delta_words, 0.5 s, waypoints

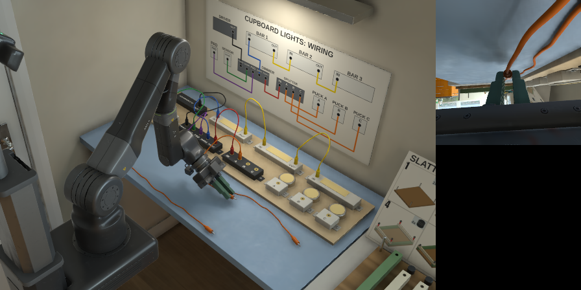R 53 1199 1278, 68 59 -44, 55 0 84, 12. Camera 1233, 1 61 79, 100 -1 0

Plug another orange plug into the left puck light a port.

R right 53 up 53 near 10 tipaway 18 cw 19 tipleft 19 close 12
